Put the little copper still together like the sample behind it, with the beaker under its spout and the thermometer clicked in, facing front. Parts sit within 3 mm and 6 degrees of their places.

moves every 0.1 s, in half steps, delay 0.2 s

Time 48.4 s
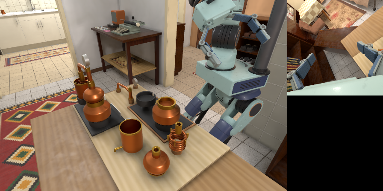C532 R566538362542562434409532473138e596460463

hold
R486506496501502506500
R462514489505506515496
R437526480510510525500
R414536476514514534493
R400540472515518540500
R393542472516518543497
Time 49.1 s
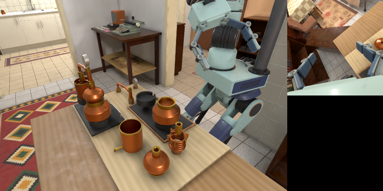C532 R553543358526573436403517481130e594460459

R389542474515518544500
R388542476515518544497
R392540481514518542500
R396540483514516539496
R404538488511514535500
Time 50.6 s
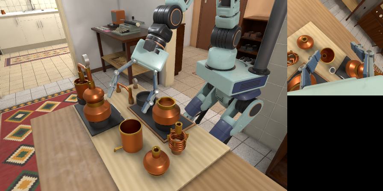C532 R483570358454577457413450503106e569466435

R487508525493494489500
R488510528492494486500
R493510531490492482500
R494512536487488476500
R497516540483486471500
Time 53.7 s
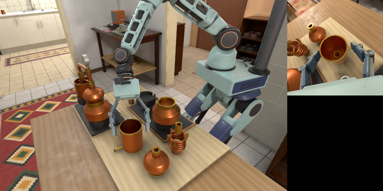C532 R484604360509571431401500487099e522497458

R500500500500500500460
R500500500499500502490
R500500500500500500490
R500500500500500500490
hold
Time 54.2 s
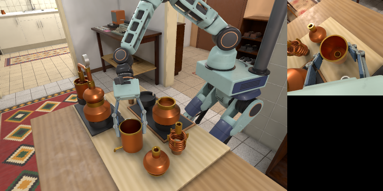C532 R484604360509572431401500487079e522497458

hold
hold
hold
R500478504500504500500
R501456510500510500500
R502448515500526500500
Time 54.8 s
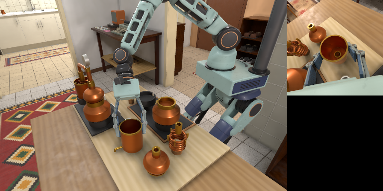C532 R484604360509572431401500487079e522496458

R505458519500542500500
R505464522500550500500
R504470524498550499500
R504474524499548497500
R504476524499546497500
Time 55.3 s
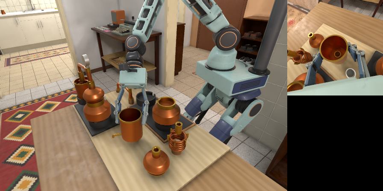C532 R485592365482571432403500526079e535483466

R505478522501544498500e512498542
R504478524500544500500e508500533
R505478526498546499500e512494515
R507478528498550499500
R507478530500552500500
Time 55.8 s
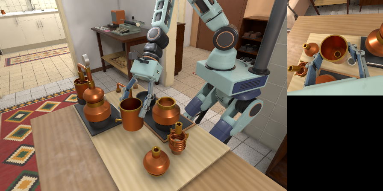C532 R486586371458572444421500561079e539481475

R507478530501554498500
R507480530501554498500
R507480530501554498500
R506480532500554500500e515488453
R508480533500554500500e507496455
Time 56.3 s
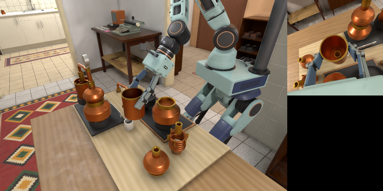C532 R488581380436572471460501592079e547474465

R510482534501554498500e499500455
R510484534501554498500
R508486533500554500500
R509488536502554501500
R510488537503554499500
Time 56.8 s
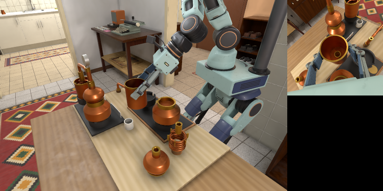C532 R490576389431572506510501599079e547473454

R511490535501554498500e478518468
R511492535500554500500e476522471
R510494537502554501500e477522472
R510496537502552501500e478520475
R512500538500554500500e476520478
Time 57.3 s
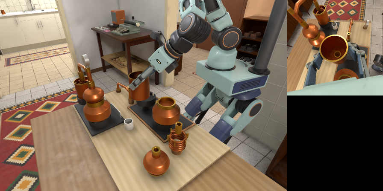C532 R493573399443572540558501581079e542478445

R512506538500554500500e475524480
R511512535502552501500e473528483
R510520530502550501500
R509526527500546500500e481522481
R507534519500526500500e495510481
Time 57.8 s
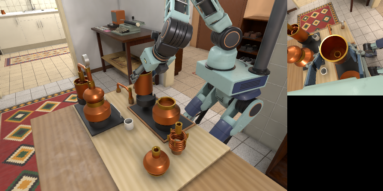C532 R496574409470571563591501542079e534485440

R504536512499508502500e496506488
R503524507e496504495
R501506503500500500500e498502499
Re501500498
hold
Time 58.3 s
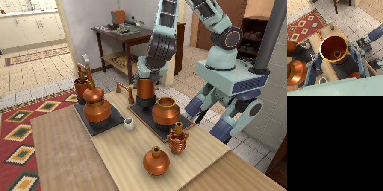C532 R498582413480571567596501527079e533487438

R500500500
R499508502502500501500
R499514502
R498516499502500501500
R500514500
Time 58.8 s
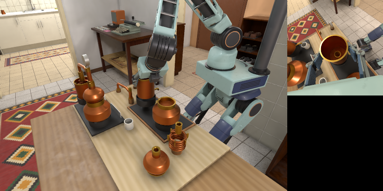C532 R497583413480571568596502526079e532488437

R500514500
R500514500
R500516500
R500514500
hold
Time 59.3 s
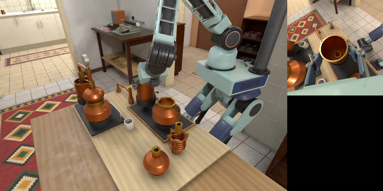C532 R497587413480570568596502526079e531490435

hold
R502504501500500500524
hold
hold
hold
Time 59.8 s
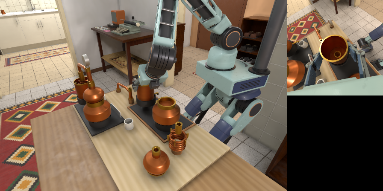C532 R497589413480570568596502526086e530490435

hold
hold
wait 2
R502482489
R505460477498498499496
R506444459493488496500
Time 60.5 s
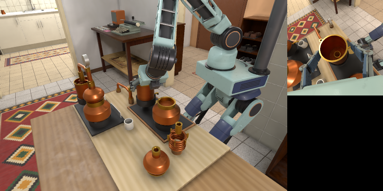C532 R497588412480570568596502526103e531490435

R506444445489476491486e524474510
R502462431484466488500e515484509
R494486421482460484484e503494507
R485516421482458484500e489508503
R480540422480458483485
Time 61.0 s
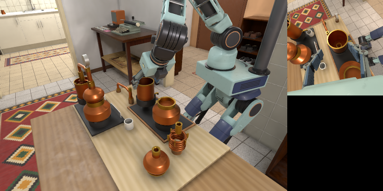C532 R498577396472580554587497549083e535485436

R474558432479456485500
R470568446479456485500
R466574463477456484500
R467572477479460485500
R471560494486472489500e466530540
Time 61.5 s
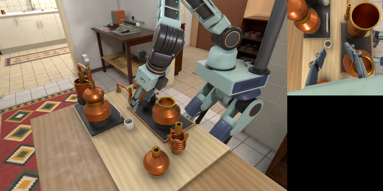C532 R491592380470591527560497580069e528492440

R478542501490482494500e474526531
R489524503
hold
R499500502
R499500502500500500500
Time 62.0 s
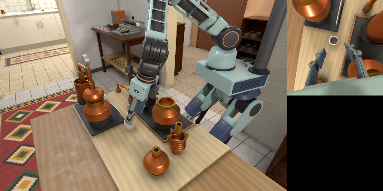C532 R487601379472595515547500588069e522497446

R498502503
R490516505
R480534509
R474546512
R472546516
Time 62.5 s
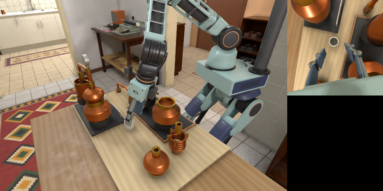C532 R484605380472595515547500588069e521499446

R476538513
R483526508
R492514505
hold
hold
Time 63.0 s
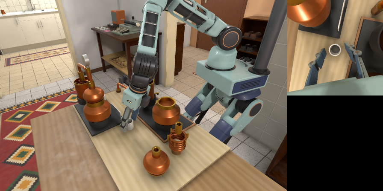C532 R479614383472595515547500588069e518504446

hold
R500498500500500500466
hold
R500500500
hold
hold
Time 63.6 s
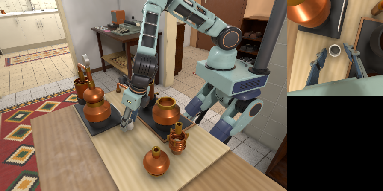C532 R479614383472595515547500588050e518504446

hold
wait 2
R503478502
R508452502500498500500
R517424506500488500500e526458530
R527410510500476500500e536446545
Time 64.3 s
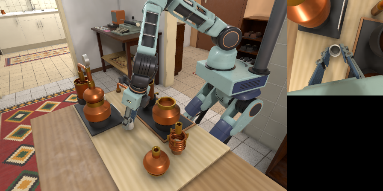C532 R479611383472595515547500588036e520500448

R536406517500466500500e547438557
R546406521500458500500e556436565
R550410526500454500500e562440571
R552416530500454500500e567448574
R555422533500456500500e567460579
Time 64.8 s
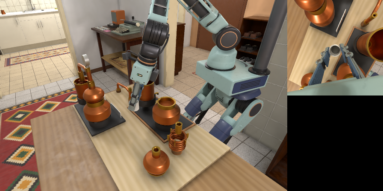C532 R489587388468595506520500598036e533484464

R554430538500458500500e562474583
R554438542500460500500e553490589
R555446548501462498500e541508598
R558458559501460498500
R557472568499458497500
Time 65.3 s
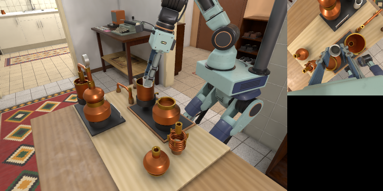C532 R504568398468594493480500598036e549478488

R555496578498456499500
R548522583500456500500
R536548579501454498500
R522566572501454498500
R509584562501454498500
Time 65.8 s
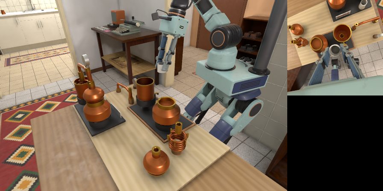C532 R518567418473595481443500582036e557498520

R500590549502456501500
R491594537502456501500e499598544
R486594527502458501500e492590533
R479596511502466501500e479572515
R476590497502476501500e468552499
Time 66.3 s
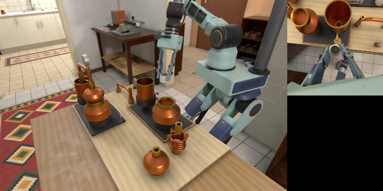C532 R519590432484595472414500550036e558526536

R480568487502488501500e464534490
R484542483
R491520488
hold
R500498500500500500500
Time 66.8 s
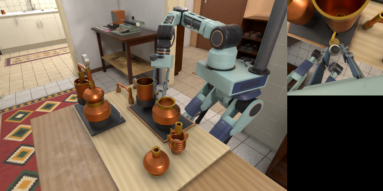C532 R514609430489595470407500536036e550535534

R500498500
hold
R498500499
R496504491
R495510481
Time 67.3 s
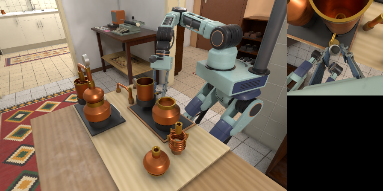C532 R513609430488595471407500537036e550535534

R495512478
R494512480
R496512488
R499510494
R501506498
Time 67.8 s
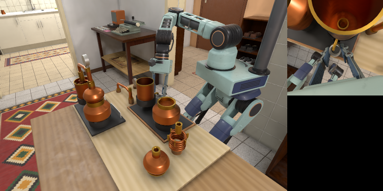C532 R512612425488595471407500536036e544535530

hold
hold
hold
R500504500501500498526
hold
R500502500500500500500
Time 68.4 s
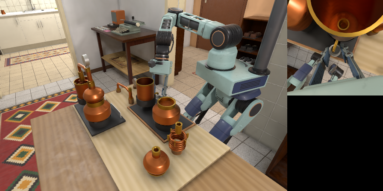C532 R512613425488595470407500537036e544535530

hold
hold
hold
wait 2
R504476509e514496508
R508450517
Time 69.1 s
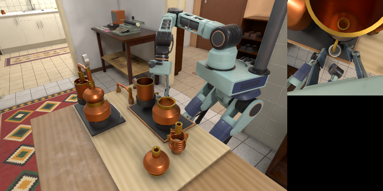C532 R512613425488595471407500537062e544535530

R517424518497502501500
R525408508493504503500e550464519
R532402494492504505500e539468512
R536406475491506504500e521468501
R534408455491506504500e503456488
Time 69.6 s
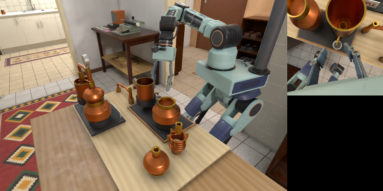C532 R518593427485593468408499539062e554528534

R536416442491506504500e487452476
R531426427491506504500e472446462
R523438416489506503500e462438446
R517452403488506504500e455434435
R510466396488506504500
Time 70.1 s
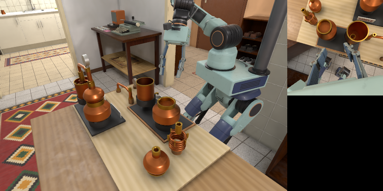C532 R526570408478589461411498545062e550513526

R500480392488506504500
R493494393490506505497
R486506393490508505500
R479518396488508504500
R474528397488506504500e472462396
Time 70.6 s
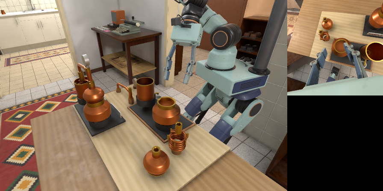C532 R526567382472585455414498551059e540493501

R472536401490506505500e470474395
R467542405489506507500e469486394
R464548410489506507500e463504400
R461552418490506505500e455526409
R462556425492506505500e451542419
